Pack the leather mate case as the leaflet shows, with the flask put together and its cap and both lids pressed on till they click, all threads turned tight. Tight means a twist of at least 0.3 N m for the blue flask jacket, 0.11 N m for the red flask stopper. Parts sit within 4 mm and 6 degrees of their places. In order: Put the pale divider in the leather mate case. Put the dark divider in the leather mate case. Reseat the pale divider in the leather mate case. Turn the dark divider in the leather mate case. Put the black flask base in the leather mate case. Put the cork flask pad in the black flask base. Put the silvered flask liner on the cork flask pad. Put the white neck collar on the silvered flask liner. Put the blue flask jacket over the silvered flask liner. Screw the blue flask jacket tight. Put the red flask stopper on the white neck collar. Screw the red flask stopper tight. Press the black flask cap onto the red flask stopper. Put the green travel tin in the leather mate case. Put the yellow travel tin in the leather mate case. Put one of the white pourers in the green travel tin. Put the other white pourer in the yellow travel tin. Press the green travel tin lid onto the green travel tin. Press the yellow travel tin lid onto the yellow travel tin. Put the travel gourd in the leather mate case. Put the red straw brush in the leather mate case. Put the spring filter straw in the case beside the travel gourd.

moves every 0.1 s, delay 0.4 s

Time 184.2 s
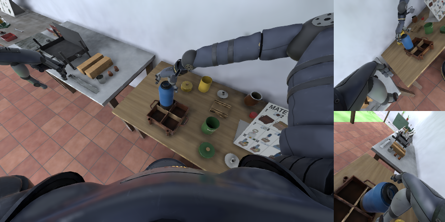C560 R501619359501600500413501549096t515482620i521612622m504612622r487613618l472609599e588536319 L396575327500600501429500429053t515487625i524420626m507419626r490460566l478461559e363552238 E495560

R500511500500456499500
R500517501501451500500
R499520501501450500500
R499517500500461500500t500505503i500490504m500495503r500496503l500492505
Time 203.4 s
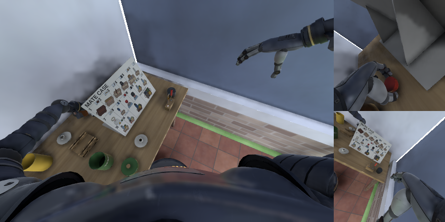C560 R590576343500600500418500558096t515480619i522613620m504614621r488615617l472609599e638547259 L383669346500600500444500417048t515485625i524421626m507423626r490460566l478461559e377591257 E495560

Li500507499
Lt500495499i500502499m500503499
Lt501486498i499504499m499507498r500500498l500499498
Lr500500497l501500497
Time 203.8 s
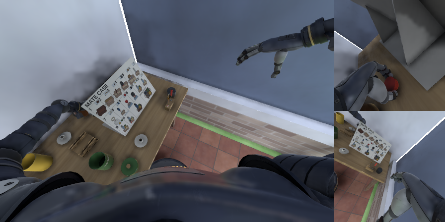C560 R590576343500600500418500558096t515480619i522613620m504614621r488615617l472609599e638547259 L383669347500600500444500417038t515482625i524429626m507429626r490460566l478461559e377591257 E495560

Lt501486498i499506499m500507498r500500497l501499497
Lt501486498r500500497l501499497
Lr500500497
Lr500500497l500500498
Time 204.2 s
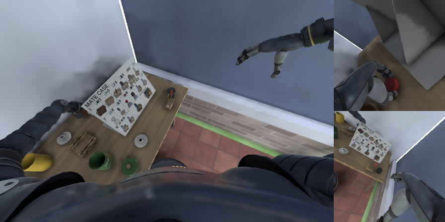C560 R590576343500600500418500558096t515480619i522613620m504614621r488615617l472609599e638547259 L383669347500600500444500417036t515481624i524431625m506430625r490460564l478461558e377591257 E495560

Lm499508498r500500497l500500498
hold
L500494500r500499498l500499498
L500481501
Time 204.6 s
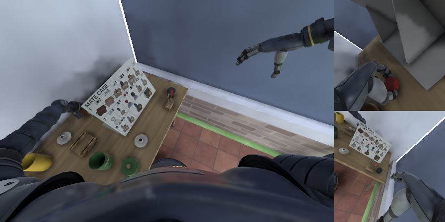C560 R590576343500600500418500558096t515480619i522613620m504614621r488615617l472609599e638547259 L383669347500600500444500417036t515481624i524431625m507430625r490460560l479460554e377591257 E495560

L500466501e486478493
L501455500t500486498r499499499l500499499
L503449499500499500500
L505448499
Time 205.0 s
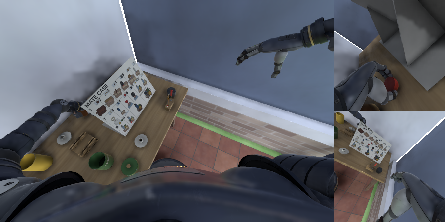C560 R590576343500600500418500558096t515480619i522613620m504614621r488615617l472609599e638547259 L383667346500600500444500417036t516481624i524431625m506430625r490459558l479459552e376590256 E495560

L506448500499499499500r500499499
L508449501499498499500t500485497i499507498
L511449500500498500500t500484497m500508497r500499499
L513450500500497500500
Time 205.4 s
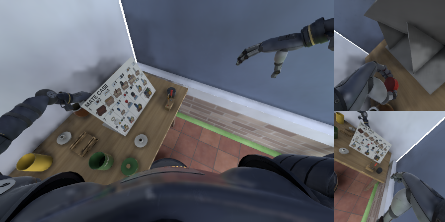C560 R590576343500600500418500558096t515480619i522613620m504614621r488615617l472609599e638547259 L384647347499600500445500417036t515481625i524431625m506430625r490458557l478458551e370580252 E495560

L517451500500496500500t501484497
L522452500500496500500
L528456499500495500500t501483496m500509497
L534461499500494499500t501481496i499508498m500510497e500491508
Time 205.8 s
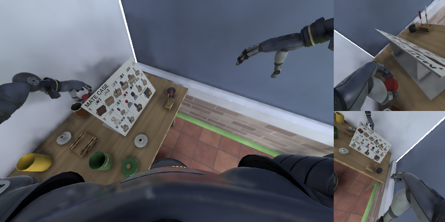C560 R590576343500600500418500558096t515480619i522613620m504614621r488615617l472609599e638547259 L388624346500600500447500415035t515481625i524431625m506430625r490457556l478458551e366570249 E495560

L540467499500492499500t501480496
L545475499499491500500i499509498
L550485500499490500500
L552494500500490499500
